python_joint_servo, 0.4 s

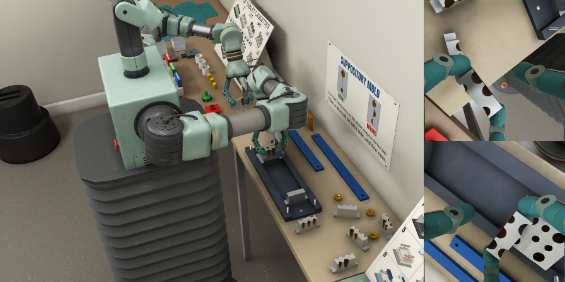R joints 81 -8 -102 83 -142 127 137, 418 43 90, 0 -40 -92, 0 92 -40, 53, tips 0 -30 144, 33 15 146, -34 15 146. L joints 67 74 -78 110 -101 81 -82, 408 324 124, 0 -42 -91, 0 -91 42, 53, tips 0 31 145, 34 -15 146, -33 -15 146. Torso joints 455. Base. Camera -49 -1193 1164, 16 78 -61, 96 -28 -10
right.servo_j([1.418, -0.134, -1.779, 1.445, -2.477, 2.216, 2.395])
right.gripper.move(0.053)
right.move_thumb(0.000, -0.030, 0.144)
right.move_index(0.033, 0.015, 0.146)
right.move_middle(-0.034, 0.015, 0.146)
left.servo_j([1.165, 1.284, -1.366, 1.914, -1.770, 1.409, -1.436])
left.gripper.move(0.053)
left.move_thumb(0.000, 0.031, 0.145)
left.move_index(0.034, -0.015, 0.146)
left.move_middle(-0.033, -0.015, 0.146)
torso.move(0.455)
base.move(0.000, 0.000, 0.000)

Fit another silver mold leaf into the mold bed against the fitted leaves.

right.servo_j([1.354, -0.137, -1.798, 1.405, -2.507, 2.161, 2.406])
right.gripper.move(0.039)
right.move_index(0.022, 0.013, 0.143)
right.move_middle(-0.023, 0.013, 0.143)
left.servo_j([1.166, 1.284, -1.366, 1.915, -1.770, 1.409, -1.436])
left.gripper.move(0.039)
left.move_thumb(0.000, 0.030, 0.145)
left.move_index(0.023, -0.013, 0.144)
left.move_middle(-0.022, -0.013, 0.144)
